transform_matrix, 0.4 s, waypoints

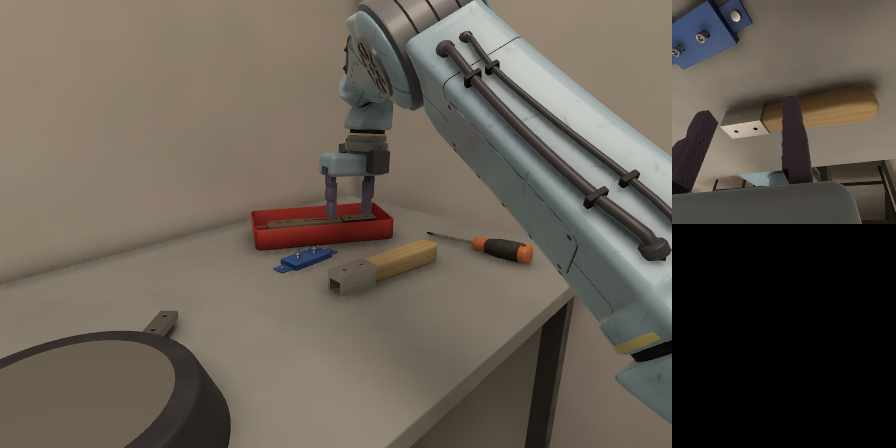R 625 -268 89, -3 10 -99, -22 -97 -9, 58. Camera 140 272 293, 68 -67 -31, -70 -71 -1
matrix: 0.976 -0.215 -0.034 0.625 -0.211 -0.972 0.104 -0.268 -0.056 -0.094 -0.994 0.089; gripper: 0.058

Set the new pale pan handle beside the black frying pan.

matrix: 0.907 0.421 0.012 0.606 0.390 -0.850 0.355 -0.246 0.160 -0.317 -0.935 0.092
